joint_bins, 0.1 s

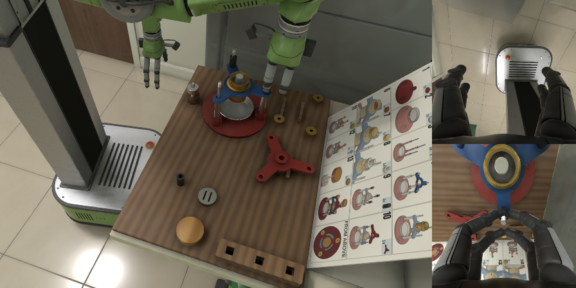R joints -3 13 53 39 132 132 56, 590 -167 1002, 0 0 -100, 20 98 0, 13, tips 18 -15 146, 18 14 146, -18 7 144, -18 -6 144. L joints -16 -30 1 95 158 79 -96, 208 161 696, 0 0 -100, 0 -100 0, 126, tips 18 74 147, 18 -74 147, -18 -74 147, -18 74 147. Torso joints 827. Base. Camera 483 -732 1526, -2 58 -81, 99 11 6

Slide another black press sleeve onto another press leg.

128 129 128 128 128 128 128 31 128 127 128 128 129 128 128 129 128 128 127 128 128 128 128 128 128 128 128 255 128 128 128 128 128 128 128 128 128 128 128 128 128 128 128 128
